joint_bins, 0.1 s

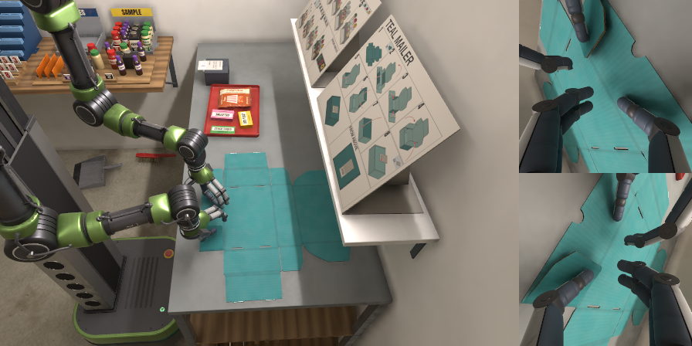R joints -15 -13 105 0 -91 -30, 436 -80 867, 47 46 -75, 53 53 66, 33, tips 0 -25 146, 12 25 146, -12 25 147. L joints -26 -8 99 1 -89 -19, 441 13 853, 46 -47 -75, -53 53 -66, 33, tips 0 25 145, 12 -25 147, -12 -25 147. Torso joints 737. Base. Camera 517 -656 1806, 6 64 -77, 100 -6 2

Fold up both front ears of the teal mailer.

127 128 126 128 130 129 67 128 128 128 128 128 128 128 128 128 128 128 128 128 128 128 80 128 128 128 128 128 128 128 128 128 128 128 128 128
